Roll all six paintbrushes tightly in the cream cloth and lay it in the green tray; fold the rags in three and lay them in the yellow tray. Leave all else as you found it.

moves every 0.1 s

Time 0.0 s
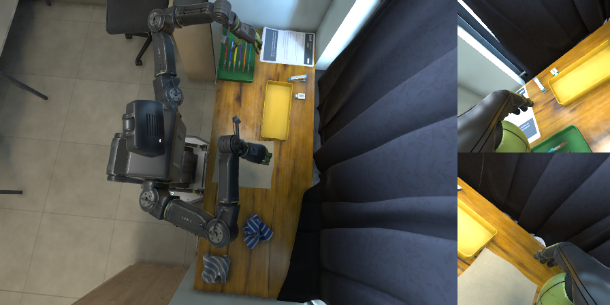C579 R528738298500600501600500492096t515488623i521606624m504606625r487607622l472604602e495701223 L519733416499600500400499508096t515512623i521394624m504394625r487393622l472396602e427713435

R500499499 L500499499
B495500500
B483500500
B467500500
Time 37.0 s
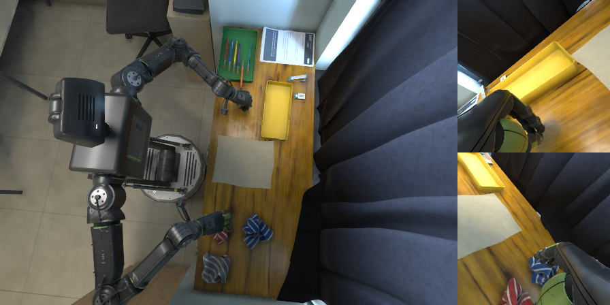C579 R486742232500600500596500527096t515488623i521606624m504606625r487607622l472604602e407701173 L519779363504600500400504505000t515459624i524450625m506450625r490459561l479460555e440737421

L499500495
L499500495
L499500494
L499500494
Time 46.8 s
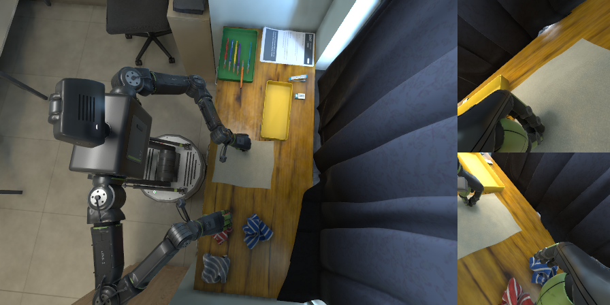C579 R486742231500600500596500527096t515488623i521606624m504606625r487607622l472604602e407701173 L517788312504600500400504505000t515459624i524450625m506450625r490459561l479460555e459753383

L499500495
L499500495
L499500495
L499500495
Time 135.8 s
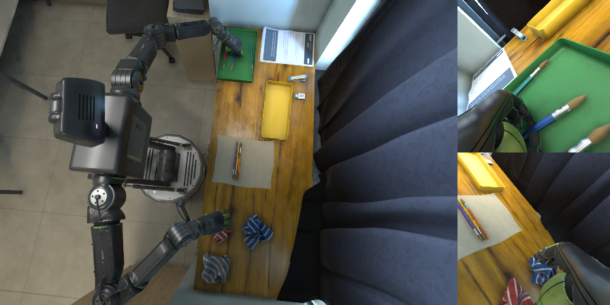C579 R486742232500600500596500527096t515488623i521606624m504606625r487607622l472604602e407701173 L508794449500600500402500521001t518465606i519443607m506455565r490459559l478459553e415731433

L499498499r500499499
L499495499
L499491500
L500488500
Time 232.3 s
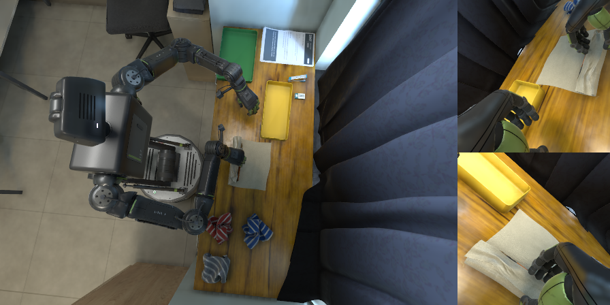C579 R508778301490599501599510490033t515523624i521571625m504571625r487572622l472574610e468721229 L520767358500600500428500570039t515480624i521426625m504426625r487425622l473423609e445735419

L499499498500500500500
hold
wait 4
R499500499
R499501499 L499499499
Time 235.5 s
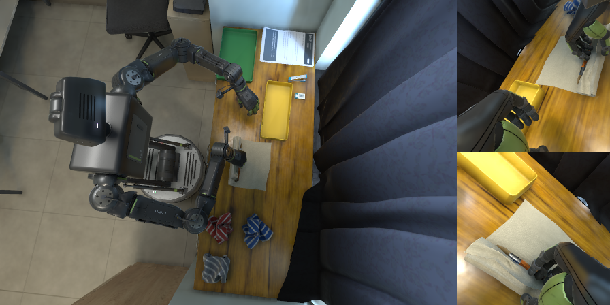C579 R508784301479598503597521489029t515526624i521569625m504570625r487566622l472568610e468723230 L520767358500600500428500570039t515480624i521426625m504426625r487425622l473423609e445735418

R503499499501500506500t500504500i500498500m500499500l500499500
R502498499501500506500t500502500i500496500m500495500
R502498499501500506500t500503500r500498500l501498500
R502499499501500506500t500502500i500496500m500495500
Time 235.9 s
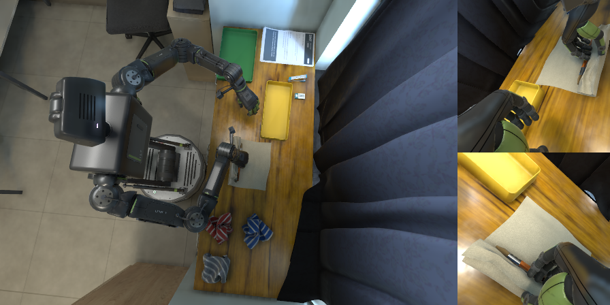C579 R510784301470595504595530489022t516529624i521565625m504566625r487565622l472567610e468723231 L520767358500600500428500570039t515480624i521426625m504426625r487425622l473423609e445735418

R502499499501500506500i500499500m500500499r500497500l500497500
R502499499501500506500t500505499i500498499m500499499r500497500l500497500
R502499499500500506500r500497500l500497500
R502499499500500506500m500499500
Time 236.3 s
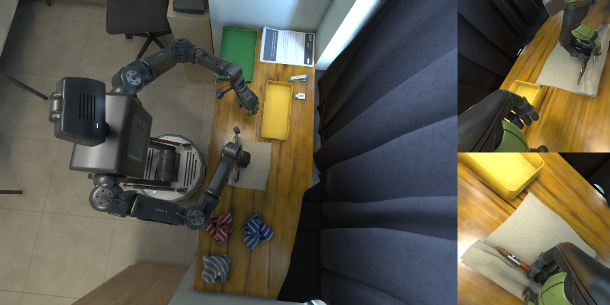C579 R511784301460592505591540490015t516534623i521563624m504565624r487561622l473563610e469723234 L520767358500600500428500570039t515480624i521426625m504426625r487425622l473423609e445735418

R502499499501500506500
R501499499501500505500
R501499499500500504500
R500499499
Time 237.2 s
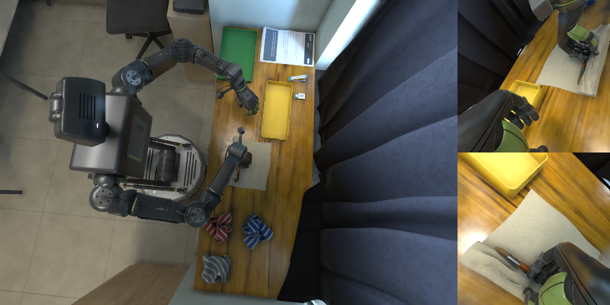C579 R511784301455589505588546490013t516535623i521562624m504564624r487560622l473562610e469723236 L520767358500600500428500570039t515480624i521426625m504426625r487425622l473423609e445735419

R500498499500500495500
R501497499500500494500t500504499i500497500m500498500r500499500l500498500
R501497500500500493500t500503499i500497499m500498499r500498500
R501498499499500493500t500503499l500498500
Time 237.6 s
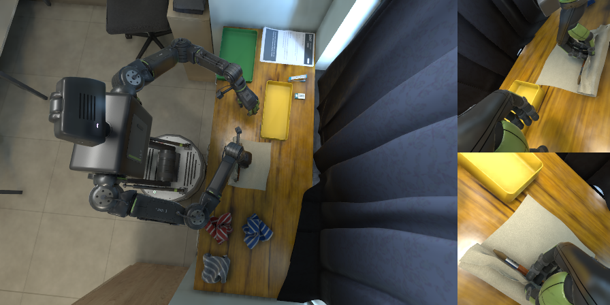C579 R512783301463593505592538490004t516541622i521558624m504562624r487559622l472561610e469722234 L520767358500600500428500570039t515480624i521426625m504426625r487425622l473423609e445735419

R500498499499500493500i500498500m500498500r500498500l500498500
R500498499499500493500
R500498500500500493500
R499498500500500493500t500502500i500498500m500499500r500499500l500499500
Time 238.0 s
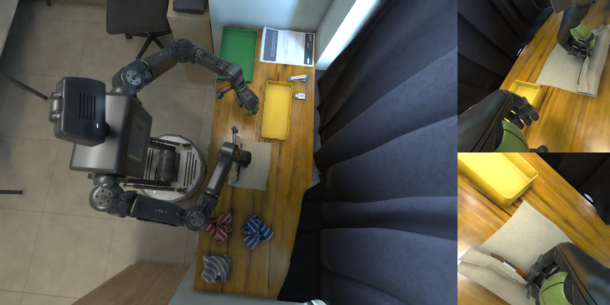C579 R513783301472596504595528489001t516542621i521557624m504560624r487557622l472559610e469722232 L520767358500600500428500570039t515480624i521426625m504426625r487425622l473423609e445735418

R498498499499500493500m500498500r500498500
R498498499499500493500l500499500
R499498499499500494500t500503499i500497499m500498500r500498500l500498500
R499498499500500496500
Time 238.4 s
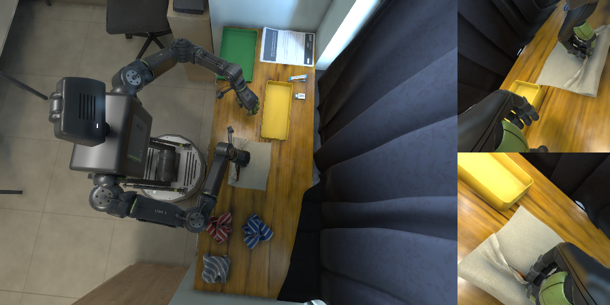C579 R513783301482598502598518489000t516543622i521557625m504558624r487555622l472558610e468722231 L520767358500600500428500570039t515480624i521426625m504426625r487425622l473423609e445735418

hold
Rt500503499r500499500
Rm500499500
hold
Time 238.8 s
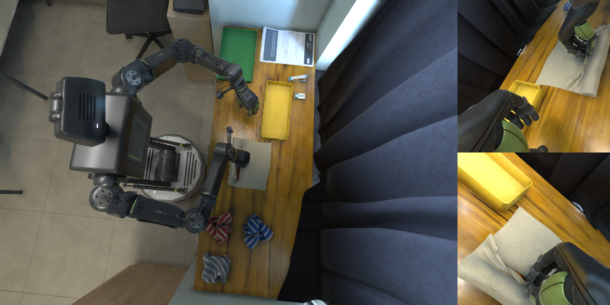C579 R513782300483599503598517489000t515543622i521557624m504558624r487554622l472556610e468722230 L520767358500600500428500570039t515480624i521426625m504426625r487425622l473423609e445735418

Rt501504499
Ri499496499l500499500
hold
hold
Rm500499500r500499500
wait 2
Rt501505499
hold
R500499500500500499500i500495498m500498499l500499500
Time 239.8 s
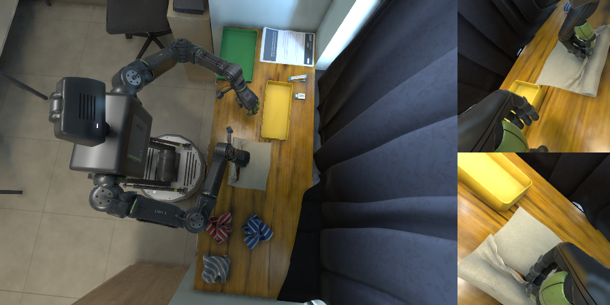C579 R513783301483599503598517489000t515543622i521557625m504557625r487553622l472556610e468722231 L520767358500600500428500570039t515480624i521426625m504426625r487425622l473423609e445735418

R501499499499499498500r500499500
R503499499499499497500t501505498i500494498
R504498499500500496500
R504498499500500496500
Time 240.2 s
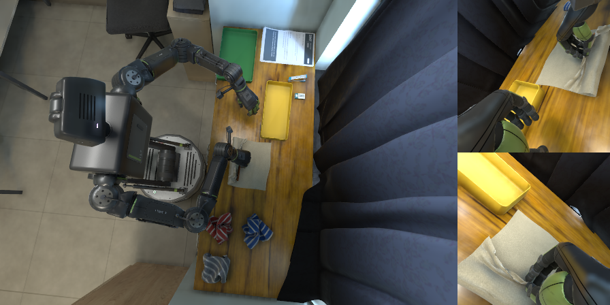C579 R515782301488599502599512490000t515543622i521557625m504556624r487552622l472555610e468722231 L520767358500600500428500570039t515480624i521426625m504426625r487425622l473423609e445735418

R504499499499500496500
R505500499499500496500
R505501500499500496500
R504501499500500496500
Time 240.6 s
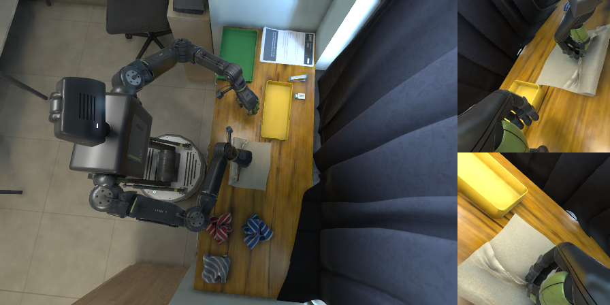C579 R518783301494600500599506490000t515543622i521557625m504556624r487552622l472555610e469722231 L520767358500600500428500570039t515480624i521426625m504426625r487425622l473423609e445735418

R503502499500500496500
R503503498500500496500
R503503499500500496500
R503502499500500497500
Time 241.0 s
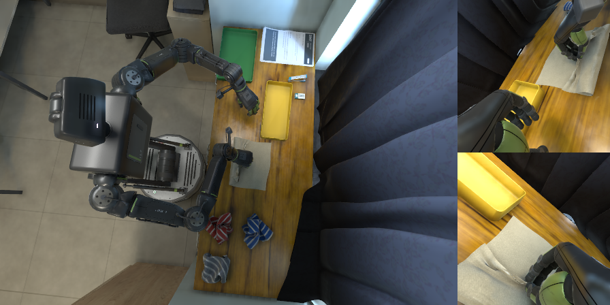C579 R520785300499600500599501490000t515543622i521557625m504556624r487552622l472555610e468723231 L520767358500600500428500570039t515480624i521426625m504426625r487425622l473423609e445735418

R501501499500500498500
R500500499
hold
hold
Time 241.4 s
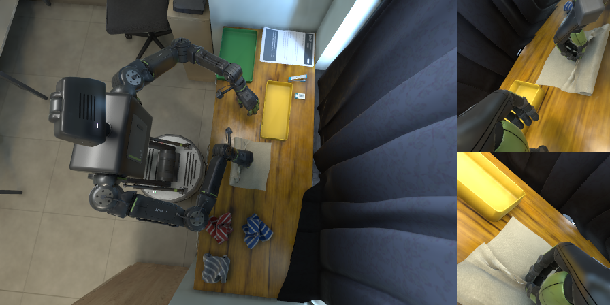C579 R520785300500600500599500490000t515543622i521557625m504556624r487552622l472555610e468723231 L520767358500600500428500570039t515480624i521426625m504426625r487425622l473423609e445735418

hold
R500499500
R501500500
R502501499
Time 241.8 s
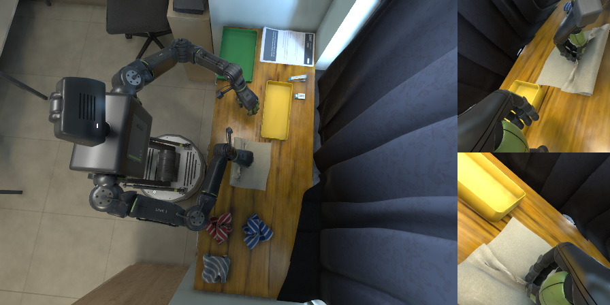C579 R521785300500600500599500490000t515543622i521557625m504556624r487552622l472555610e468723232 L520767358500600500428500570039t515480624i521426625m504426625r487425622l473423609e445735418

R502502498t501504499
R502502499t501502500i500496499m500499500
R502501499
R502501499t500499500i500498499m500501500r500502500l500501500
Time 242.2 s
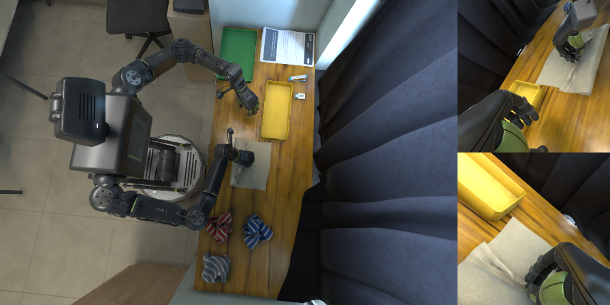C579 R522786300500600500599500490000t515543623i521556625m504556625r487552622l472555610e468724232 L520767358500600500428500570039t515480624i521426625m504426625r487425622l473423609e445735418

R502500499t500494501i500502500m500503500r500506500l500506500
R502500499t500491501i500505500m500505500r500508500l500505499
R502500499t500489501i500507501m500506501r500508500l500508500
R502500499r500506500l500507500
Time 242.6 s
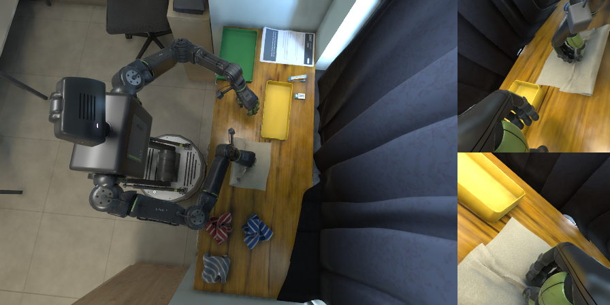C579 R523787300500600500599500490014t515533624i521561625m504562625r487561622l472562609e468724233 L520767358500600500428500570039t515480624i521426625m504426625r487425622l473423609e445735418

R502500499i500504500m500503500r500505500l500506500
Rt500496501m500502500
R501499499
hold
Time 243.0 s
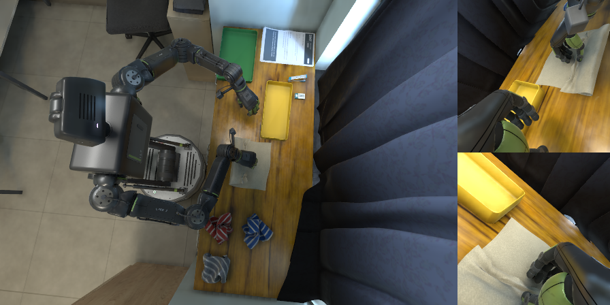C579 R524787300500600500599500490020t515529625i521564625m504564625r487565622l472566609e468724233 L520767358500600500428500570039t515480624i521426625m504426625r487425622l473423609e445735418

hold
Rt500499500
hold
Rt500498499i500501500m500502500r500501500l501502500
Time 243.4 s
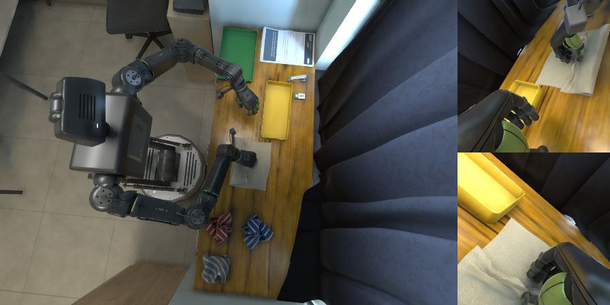C579 R524787300500600500599500490021t515528625i521564625m504564625r487565622l472566609e468724233 L520767358500600500428500570039t515480624i521426625m504426625r487425622l473423609e445735418

R498494498t500499500
R497489496t500497500i500504500m500504500r500504500l500504500
R497483493
R495480490t500495500i500506500m500505500r500506500l500506500
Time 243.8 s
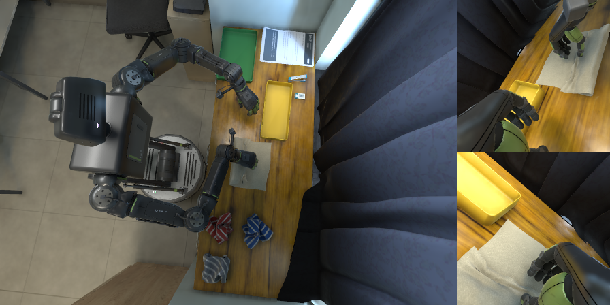C579 R524782298500600500599500490028t515526624i521568625m504568625r487569622l472570609e468722231 L520767358500600500428500570039t515480624i521426625m504426625r487425622l473423609e445735418

R491481487
R487486484t500495500i500505500m500505500r500505500l500505500
R485490482t500496500m500504500r500504500l500504500
R484493482t500495500i499505500m500505500r500505500l500505500
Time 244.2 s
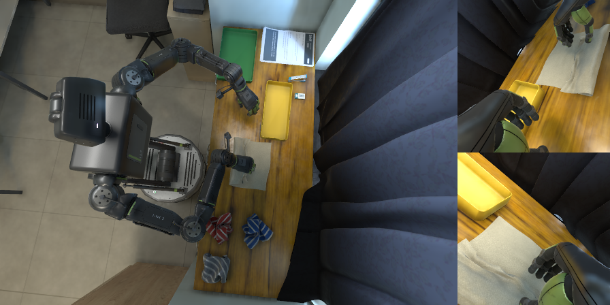C579 R518777291500600500599500490039t515520624i521574625m504574625r487575622l472577609e467718223 L520767358500600500428500570039t515480624i521426625m504426625r487425622l473423609e445735418

R484496483499500498500t500495500m500504500r500504500l500504500
R485499484499500495500t500495500i500505500m500505500r500504500l500504500
R487502487499500490500t500496500r500503500l500503500
R489504490499501487500t501496500i500504500m500503500r500504500l500503500
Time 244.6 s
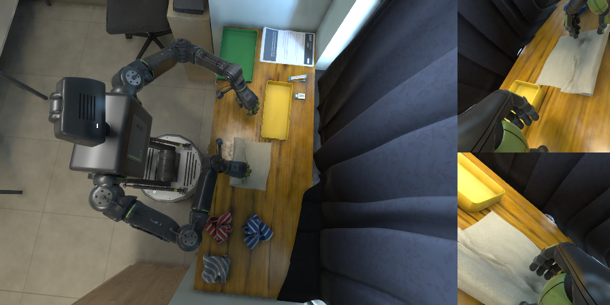C579 R513777285511599499599489490049t514515624i521579625m504579625r487579622l472582609e463719216 L520767358500600500428500570039t515480624i521426625m504426625r487425622l473423609e445735419

R492505494499501488500
R495504496499500491500
R497501498499500495500l500501500
hold
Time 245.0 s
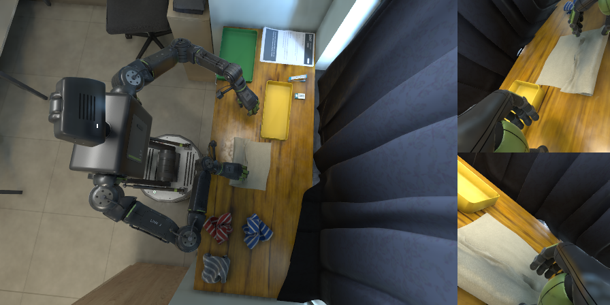C579 R512778284522597497597478489053t515513624i521581625m504580625r487582622l472583609e461722214 L520767358500600500428500570039t515480624i521426625m504426625r487425622l473423609e445735419

hold
hold
R502498498500499501500t500501500r500499500 L501499494500499500500
R505497496501497502500t500502500i500499500l500499500 L504500489500497500500t500501500i500499500m500499500r500499500l500499500
R509495493501496503500t500501500m500499500 L507501485499496500500
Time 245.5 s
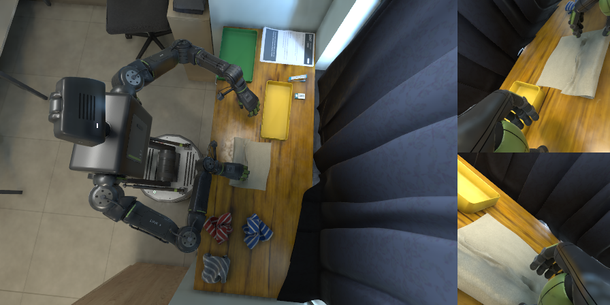C579 R513778284521598498597479491052t515513624i521581625m504580625r487581622l472583609e461721213 L521767356500600500427500568039t515480624i521426625m504426625r487425622l473423609e447736417

R511494491501495504500r500498500l500498500 L508502481499494500500t500502500i500498500m500499500r500499500l500499500
R514493490502493506500t500505500i500497500m500498500 L511503475499493500500m500499500r500499500
R516493488502492507500t500503500m500497500r500497500l500498500 L514503471499492500500m500499500r500499500l500499500
R518494488502492507500t500504500m500499500 L514503469499491500500m500499500r500499500
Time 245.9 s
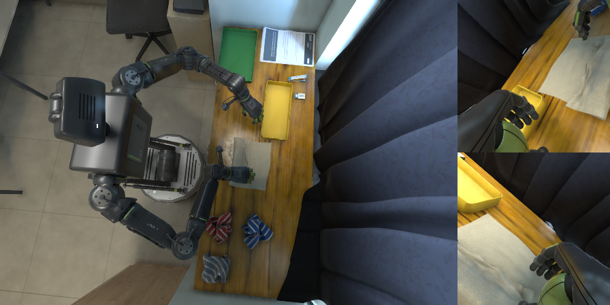C579 R519776280512599501599488500047t516516624i521578625m504578625r487579622l472581609e460716208 L526769346499600498420500561043t514482624i521424625m504424625r487424622l472422609e453739409

R519495489502492506500t499500500i500500501 L514503469499490500500t501501500i500499500m500499500r500498500l500498500
R520498490502494505500i500499500m500499500 L514504469499491501500m500499500r500499500
R521501491501496503500m500499500 L515504470500491501500t500501500m500499500r500499500
R521504492500496502500i500499500 L515505471500491500500t500501500
